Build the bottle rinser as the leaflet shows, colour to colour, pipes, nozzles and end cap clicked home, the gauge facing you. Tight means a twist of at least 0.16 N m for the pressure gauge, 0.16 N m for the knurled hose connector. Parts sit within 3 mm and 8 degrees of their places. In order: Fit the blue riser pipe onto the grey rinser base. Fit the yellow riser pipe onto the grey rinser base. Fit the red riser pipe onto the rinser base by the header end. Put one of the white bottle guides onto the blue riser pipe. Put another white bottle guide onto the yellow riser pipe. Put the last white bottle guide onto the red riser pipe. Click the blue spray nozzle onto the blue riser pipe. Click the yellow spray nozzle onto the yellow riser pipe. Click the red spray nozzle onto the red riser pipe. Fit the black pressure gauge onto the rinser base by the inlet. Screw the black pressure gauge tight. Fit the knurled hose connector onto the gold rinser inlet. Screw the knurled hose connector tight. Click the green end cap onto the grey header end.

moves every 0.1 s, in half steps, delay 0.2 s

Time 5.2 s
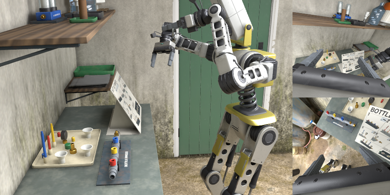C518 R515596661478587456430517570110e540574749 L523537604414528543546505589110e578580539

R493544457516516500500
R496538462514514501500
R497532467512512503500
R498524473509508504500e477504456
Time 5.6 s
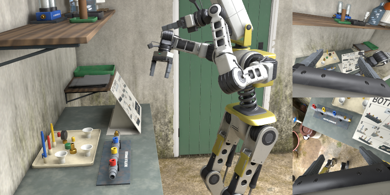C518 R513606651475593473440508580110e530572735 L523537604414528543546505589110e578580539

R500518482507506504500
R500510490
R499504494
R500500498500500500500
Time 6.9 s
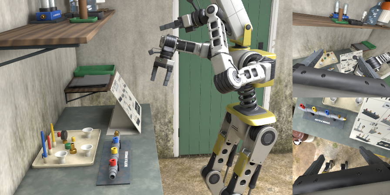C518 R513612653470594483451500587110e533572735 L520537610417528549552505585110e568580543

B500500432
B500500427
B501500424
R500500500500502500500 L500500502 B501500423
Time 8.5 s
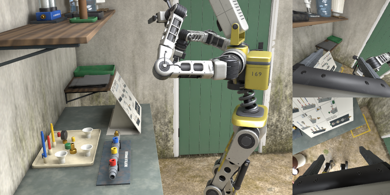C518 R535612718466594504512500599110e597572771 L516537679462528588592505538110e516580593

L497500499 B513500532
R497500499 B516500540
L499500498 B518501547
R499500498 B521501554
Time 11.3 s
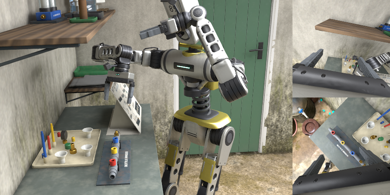C518 R465612579484594470412500548110e438572657 L494537547404528497498505600110e574580517

hold
hold
E498502
E481515
E453539
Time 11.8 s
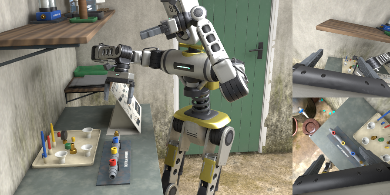C518 R465612580484594470412500548110e438572658 L494537548404528497498505600110e574580517

E425562
E412574
E420567
E447544
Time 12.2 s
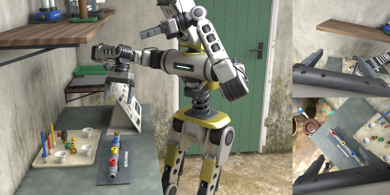C518 R465612580484594470412500548110e438572658 L494537548404528497498505600110e574580517

hold
hold
hold
hold
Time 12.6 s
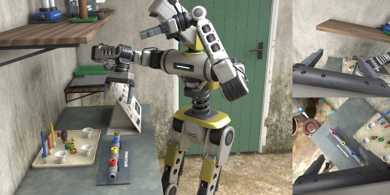C518 R465612580484594470412500548110e438572658 L494537548404528497498505600110e574580517

hold
hold
R471504500500502500460
R437506501500506500460
R412512502500510500460
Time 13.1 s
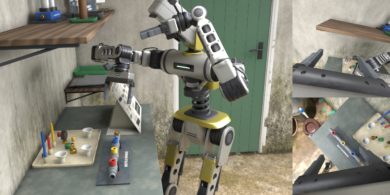C518 R463612579484594470412500548110e438573659 L494537548404528497498505600110e574580517

R399516503500514500460
R393518503499516502467
R393518503499516502500
R393520503499518502500
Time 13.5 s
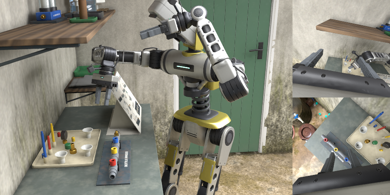C518 R442615580481594472417500556037e437576665 L494537548404528497498505600110e574580517

R391520502499520502500
R391520502499520504500
R394522501497520503500
R396524502497520503500
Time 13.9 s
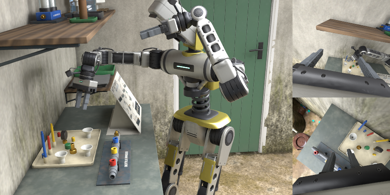C518 R418620581476594475426499567037e437579666 L494537548404528497498505600110e574580517

R396526502497520503500
R394526501497518503500e500504465
R396532500499516504500e503504459
R401538497497516503500
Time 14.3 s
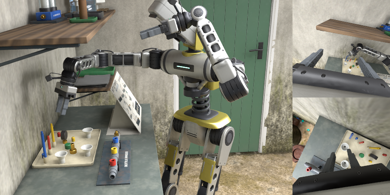C518 R395625581472593477437500577037e437581661 L494537548404528497498505600110e574580517

R411546498497514503500
R436548498497510503500
R463548498499506502500
R485530496
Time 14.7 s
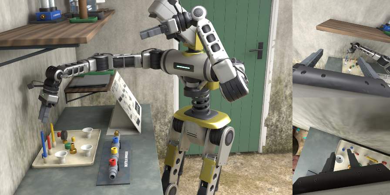C518 R376635582468592479445500583037e438585650 L494537548404528497498505600110e574580517

R495510495499502502500
R501500498
hold
hold
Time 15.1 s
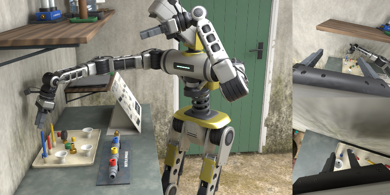C518 R374639581467592479446500584037e439587648 L494537548404528497498505600110e574580517

R501524496
R502548492498502499500
R502562494
R501560498
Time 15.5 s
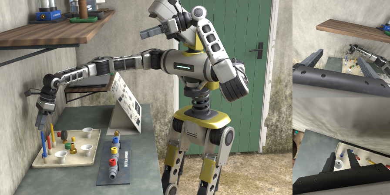C518 R375644580467592479447500585037e439589647 L494537548404528497498505600110e574580517

R500554500
R500542500
R500524500
hold
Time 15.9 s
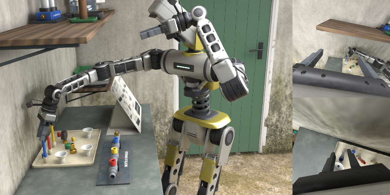C518 R375656580467592479447501585037e441594645 L494537548404528497498505600110e574580517

R500500500
hold
R500500500500500500463
hold
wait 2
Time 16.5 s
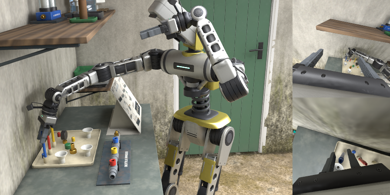C518 R375656580467592479447501585022e441595645 L494537548404528497498505600110e574580517

R500494500
R500468500
R502438501
R520420504502492499500
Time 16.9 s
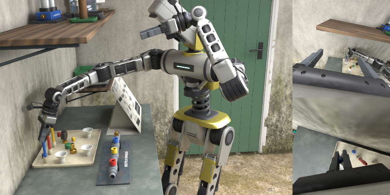C518 R375655580467592479447501585011e440594645 L494537548404528497498505600110e574580517

R542420506502484499500
R570436511503476497500
R591454516504470495500
R601466518504466495500
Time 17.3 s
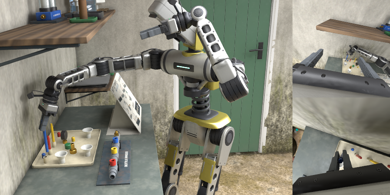C518 R381639581469592477440500580011e437586656 L494537548404528497498505600110e574580517

R601472518503464497500
R599478518503462497500
R598482515501462496500
R596484515501462496500
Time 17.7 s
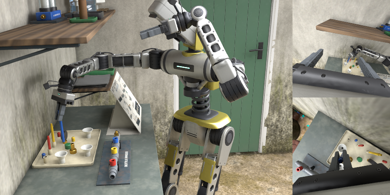C518 R402632585477593473422499563011e437584670 L494537548404528497498505600110e574580517

R593484516501462496500
R595484517499462498500
R597486517499462498500e507494533
R601488518498462499500e507494527
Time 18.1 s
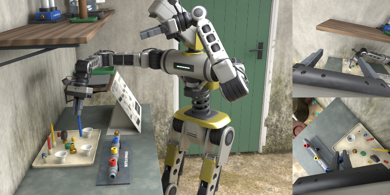C518 R422628588486594468408500539011e438583678 L494537548404528497498505600110e574580517

R605490517496462499500e507492527
R605498519496466499500
R601506518496470499500
R577522514498476499500
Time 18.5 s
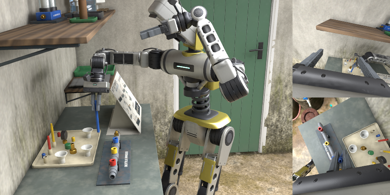C518 R444625592496593463401500512011e439582685 L494537548404528497498505600110e574580517

R547534509498484499500
R522526504499492498500
hold
hold
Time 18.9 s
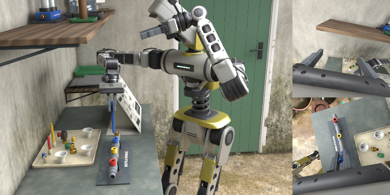C518 R459630595501592461400500497011e440584686 L494537548404528497498505600110e574580517

R500500500
R500502500
R498510501
R497518503501500502500
R498522501
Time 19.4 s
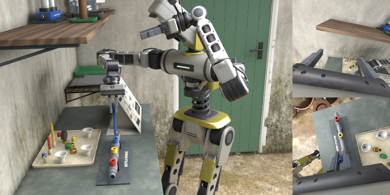C518 R459631595502592461400501496011e440584686 L494537548404528497498505600110e574580517

R500522500
R500522500
R500520500
R499514502
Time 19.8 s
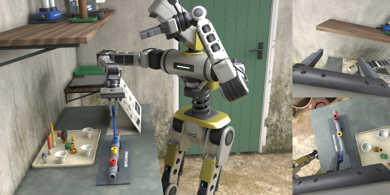C518 R458636595501592462400500496011e440586686 L494537548404528497498505600110e574580517

R499506502
hold
hold
R500506500
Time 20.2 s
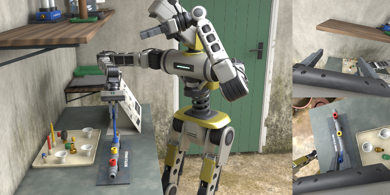C518 R458638595501592461400500496011e440587687 L494537548404528497498505600110e574580517

R500514500
R499518502
R499518502
R500518500
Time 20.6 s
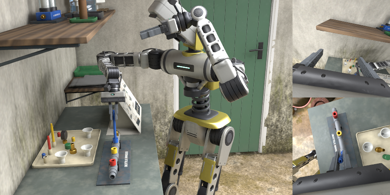C518 R458640595501592461400500496011e440587687 L494537548404528497498505600110e574580517

R500524500
R499524502
hold
hold
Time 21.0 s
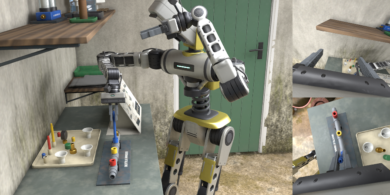C518 R458640595501592461400499496011e440588687 L495537548404528497498505600110e574580517

R501510502
R501496502
R501494502
hold
hold
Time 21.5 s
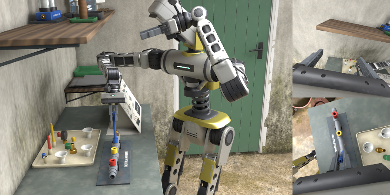C518 R458640595501592461400500496011e440588687 L494537547404528497498505600110e574580517

hold
R501492502500500500525
hold
hold
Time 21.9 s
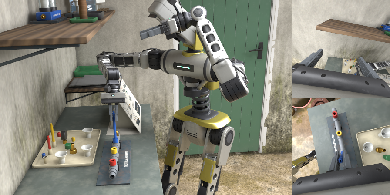C518 R458640595501592461400500496013e440588687 L494537548404528497498505600110e574580517

hold
R498498499
R499474498
R499446498
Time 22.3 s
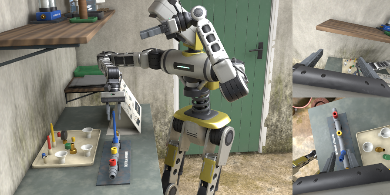C518 R458639595501592461400500496036e440587687 L494537548404528497498505600110e574580517

R490424499502506499500
R477416502505512497500
R446434508505520497500e501474502
R417462516505526497500e505482512
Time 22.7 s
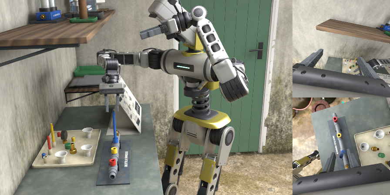C518 R456624595500593462400501501036e440583686 L494537548404528497498505600110e574580517

R402488522505532497500e506494516
R399504525507534498500e504500514
R402512524506534500500
R407516526504536499500
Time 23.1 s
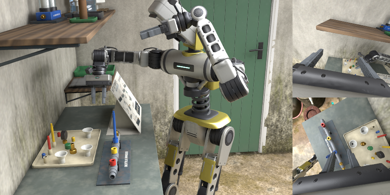C518 R436620600495594467403503523036e441581689 L494537548404528497498505600110e574580517

R411520527504536499500
R411520527504536499500
R414522525504536501500
R413524527501536502500
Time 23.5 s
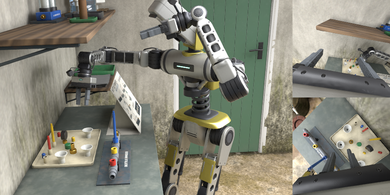C518 R416624605488595473413503548036e441582689 L494537548404528497498505600110e574580517

R411526529501536502500
R410530531501536502500
R408534530501534502500
R408536532501532502500
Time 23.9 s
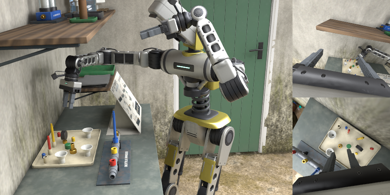C518 R397629612480596478429501570036e440583688 L494537548404528497498505600110e574580517

R414544532499528504500
R423550530499524504500e494508477
R446552522
R470546512499504502500
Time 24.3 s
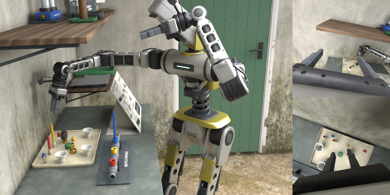C518 R378639619475595484446500584036e439586683 L494537548404528497498505600110e574580517

R489530503
R498510499
hold
hold
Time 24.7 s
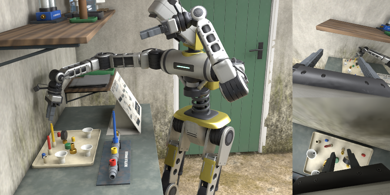C518 R374646620474595484447500585036e439588681 L494537548404528497498505600110e574580517

R499528502
R498554501
R498566499
R498562499499498502500
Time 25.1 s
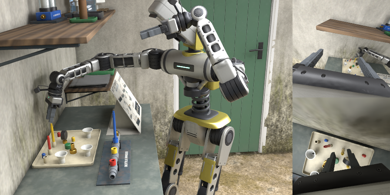C518 R374652620474595484447500585036e439590680 L494537548404528497498505600110e574580517

R500554500
R499542502
R500524500
hold
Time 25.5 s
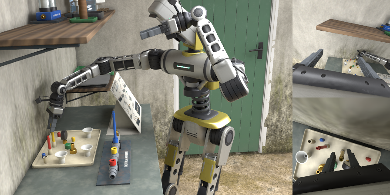C518 R374663620474595483447500585036e439594678 L494537548404528497498505600110e574580517

hold
hold
R500500500500500500464
hold
hold
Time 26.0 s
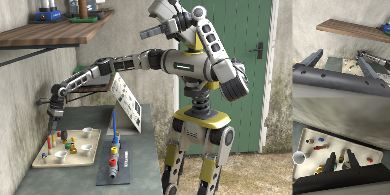C518 R374664620474595483447500585032e439594678 L494537548404528497498505600110e574580517

hold
R500482500
R498454499
R507430496500498500500
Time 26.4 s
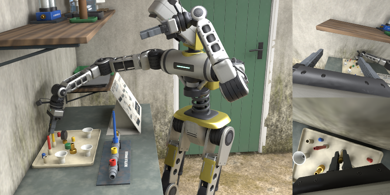C518 R374663620474595483447500585011e439594678 L494537548404528497498505600110e574580517

R525420486501494498500
R546426471501488498500
R566444458502484499500
R583462451502480499500
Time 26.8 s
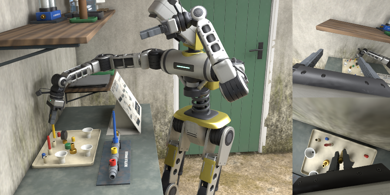C518 R379647617475595482443500582011e439589682 L494537548404528497498505600110e574580517

R588472448501478498500
R588476446501476496500e499484498
R589478444501474496500e497484489
R591480445501474498500e496492484
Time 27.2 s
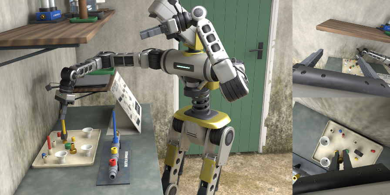C518 R397640606478595480430499572011e439586683 L494537548404528497498505600110e574580517

R590484447501474498500
R590484447501474498500
R590484447501474498500
R591486445498474499500
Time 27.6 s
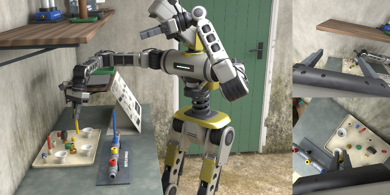C518 R417636594483596477418500557011e438584678 L494537548404528497498505600110e574580517

R591488445498474499500
R592490445498474499500
R592492447498476499500
R590496447498478499500e500496442
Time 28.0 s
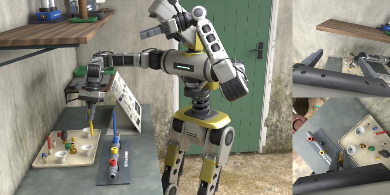C518 R437633582488596473408500539011e437584669 L494537548404528497498505600110e574580517

R588504448498480499500e503496438
R575516457498484499500
R552532471498488499500
R527530485
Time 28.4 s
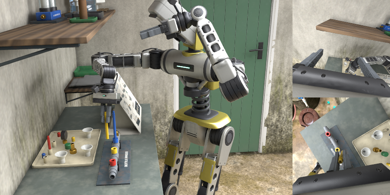C518 R455634572492595471403500525011e437584657 L494537548404528497498505600110e574580517

R510516494500498500500
hold
hold
hold
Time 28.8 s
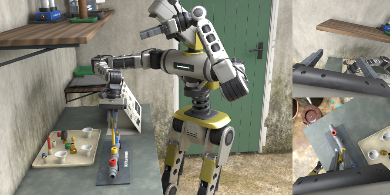C518 R459638570493595470403500523011e438586654 L494537548404528497498505600110e574580517

R496510501
R496518501499500502500
R498522501
R499522502
R499522502
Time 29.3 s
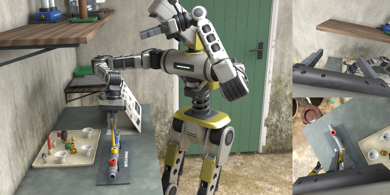C518 R458641570493595470403500523011e438588654 L494537548404528497498505600110e574580517

R500522500
R500516500
R498514501500500500500
hold
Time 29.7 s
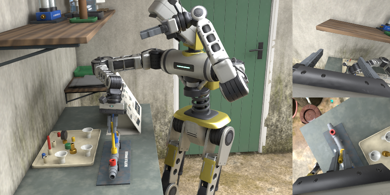C518 R459645570493595470403500523011e438590654 L494537548404528497498505600110e574580517

hold
R498506499
R498514499
R498518501
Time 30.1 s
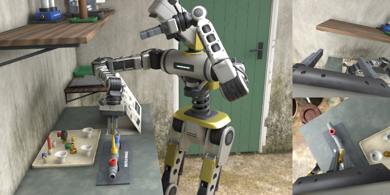C518 R459646570493595469403500522011e438590654 L494537548404528497498505600110e574580517

R498518501
R498518501
R498524499
R498526499
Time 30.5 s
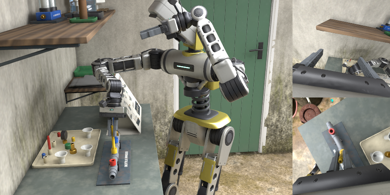C518 R458648570493595469403500522011e438591655 L494537548404528497498505600110e574580517

R498524501
hold
hold
R498516501
R498508501
